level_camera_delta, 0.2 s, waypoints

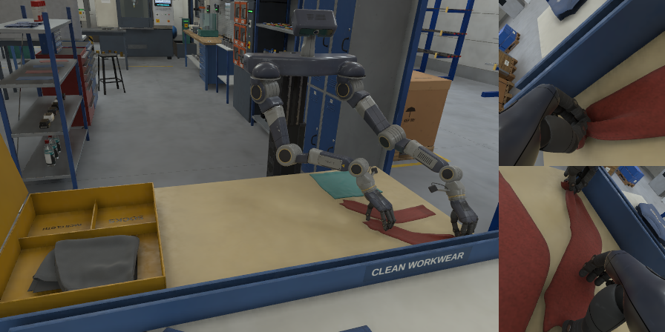R 549 787 1242, 0 100 0, 75 0 -66, 68, tips 15 5 124, 21 88 125, 4 88 125, -13 89 121, -28 91 109. L 829 792 1173, 0 100 0, -29 0 96, 0, tips 16 -54 118, 21 -59 126, 3 -56 125, -12 -51 122, -28 -53 109. Base. Camera 809, 2 41 91, 100 -4 0

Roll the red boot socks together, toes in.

R501504500500500500499t500500500i500500500m500500500r500500500l500500500 L500501500500500500500t504479487i498525489m502510495r500500500l500500500
